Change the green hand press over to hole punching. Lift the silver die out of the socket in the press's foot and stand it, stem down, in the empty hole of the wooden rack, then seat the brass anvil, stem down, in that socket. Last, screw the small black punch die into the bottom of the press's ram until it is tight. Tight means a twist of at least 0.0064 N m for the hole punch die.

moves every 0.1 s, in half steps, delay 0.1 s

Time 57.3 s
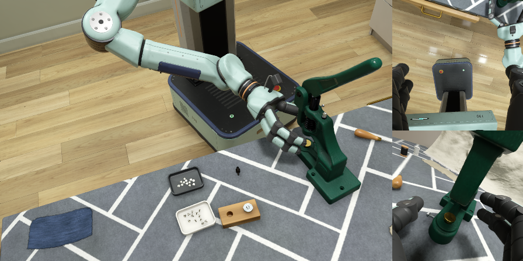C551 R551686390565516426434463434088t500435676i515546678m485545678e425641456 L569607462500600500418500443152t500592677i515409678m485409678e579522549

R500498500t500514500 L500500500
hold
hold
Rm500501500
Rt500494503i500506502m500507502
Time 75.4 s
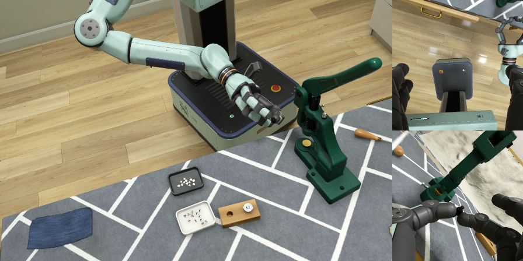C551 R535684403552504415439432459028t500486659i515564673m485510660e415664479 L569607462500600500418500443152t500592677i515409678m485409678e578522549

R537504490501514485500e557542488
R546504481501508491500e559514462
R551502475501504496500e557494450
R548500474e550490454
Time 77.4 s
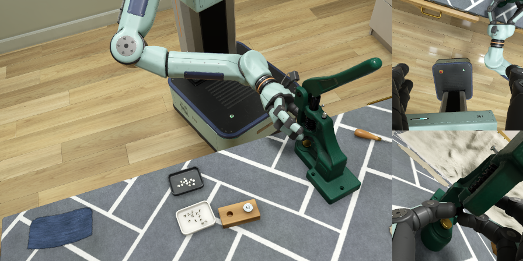C551 R553685389544503410429439464028t500486659i515564673m485510660e436666465 L569607462500600500418500443152t500592677i515409678m485409678e578522549

hold
R500498500
R500496500
R500496500
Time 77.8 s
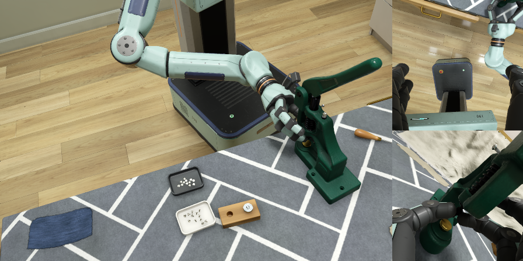C551 R554685389544503410430439463028t500486659i515564673m485510660e437666464 L569607462500600500418500443152t500592677i515409678m485409678e578522549

R500496500
R500496500i500504501
R500494500
Ri500504501
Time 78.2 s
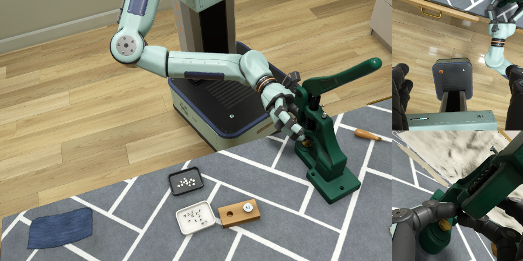C551 R554684389544503410430439463028t500487658i515565673m485510660e437665464 L569607462500600500418500443152t500592677i515409678m485409678e578522549

Ri500504500
Ri500504500
Ri500504500
hold
R500496500500494500500
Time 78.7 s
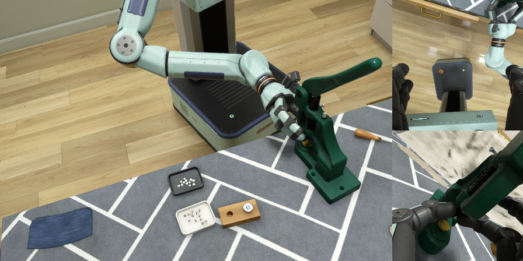C551 R554684389544503410430439463032t500486659i515572674m485510660e436665464 L569607462500600500418500443152t500592677i515409678m485409678e578522549

R500496500500480500500
R500496500500468500500
R498496501500464500500
R498496501500464500500
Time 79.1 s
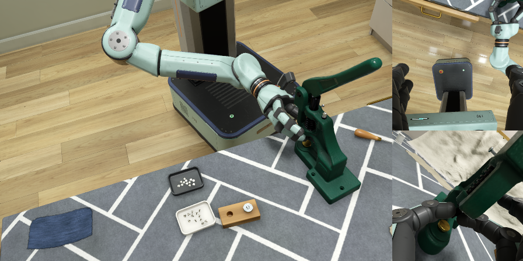C551 R554684389555503416434439455032t500486659i515573674m485509660e431658462 L569607462500600500418500443152t500592677i515409678m485409678e578522549

R499496498500464500500
R499500498501472502500
R500504500501486502500
R500506500
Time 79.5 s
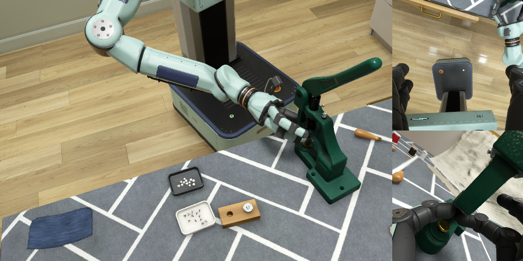C551 R554684389574503433448439440032t500486659i515573674m485509660e424647460 L569607462500600500418500443152t500592677i515409678m485409678e578522549

hold
hold
R500504500
R500506500
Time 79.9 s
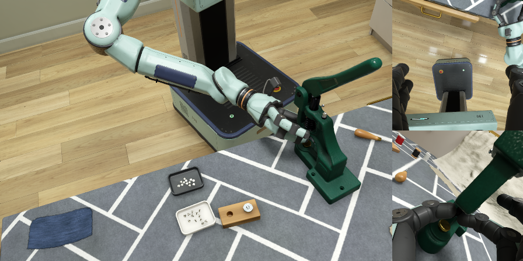C551 R554684389574503433448439440032t500486659i515573674m485510660e424647460 L569607462500600500418500443152t500592677i515409678m485409678e579522549

hold
hold
hold
Rt500491501i500495503m500510504
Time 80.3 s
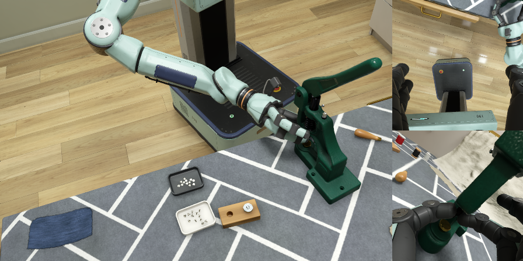C551 R554684389574503433448439440032t500487659i515573674m485510660e424648460 L569607462500600500418500443152t500592677i515409678m485409678e578522549

Rt500491502m500510505
Rt500491502i500495503
Rt500494502i500498502m500497502
Rt500497502i500500502m500495502
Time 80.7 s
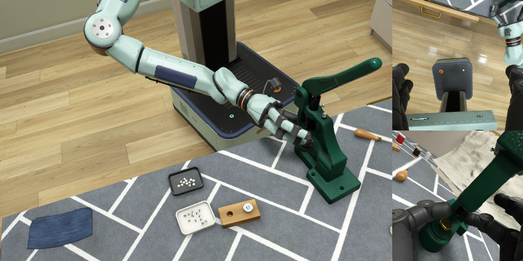C551 R554685389574503433448439440043t500478660i515569677m485519665e424648460 L569607462500600500418500443152t500592677i515409678m485409678e578522549

Rt500499503i500502501m500495501
Rt500498505i500503501m500495501
Rt500497506i500504500m500496501
Rt500496506i500504500m500498502
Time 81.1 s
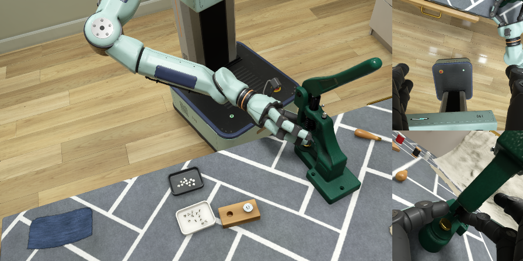C551 R554685389574503433448439440044t500475664i515570679m485514666e424648460 L569607462500600500418500443152t500592677i515409678m485409678e578522549

Rt500497505i500504500m500500502
Rt500497504i500504500m500500502
Rt500496504i500504501m500501503
Rt500494504i500504500m500502503
R501500502501502497500t500493504i500507500m500505505
R499498504505508496500i500508499m500506505
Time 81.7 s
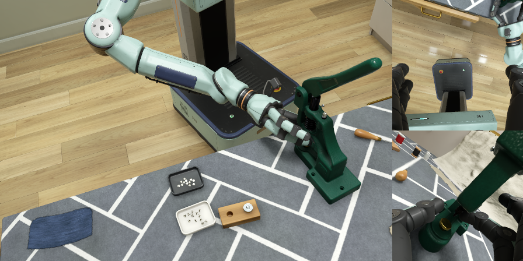C551 R554685389574503433448439440058t500465675i515579679m485514672e424648460 L569607462500600500418500443152t500592677i515409678m485409678e578522549

R498498507508514493500t500498501i500508499m500506505
R495496512511522490500i500508498m500505503
R494498514513526487500i500508498m500503502
R495496516515528487500i500508498
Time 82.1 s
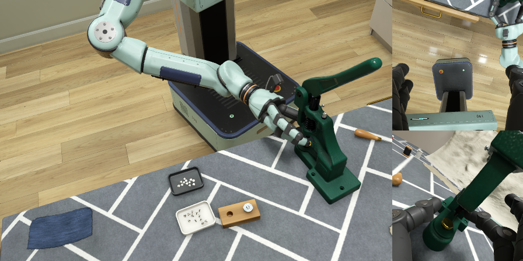C551 R553684391566504425438447443071t500462677i515589677m485521677e425652462 L569607462500600500418500443152t500592677i515409678m485409678e578522549

R494496514515528487500i500506498
R496496514515528489500
R495496512511526490500
R497498511508520493500
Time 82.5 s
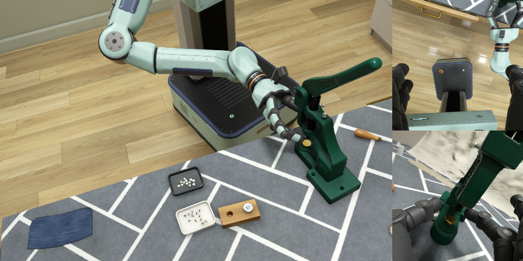C551 R551683394549508413422460453075t500462677i515596675m485522678e430666468 L569607462500600500418500443152t500592677i515409678m485409678e578522549

R498498507504512494500e517520507
hold
R500500500500502500500
hold
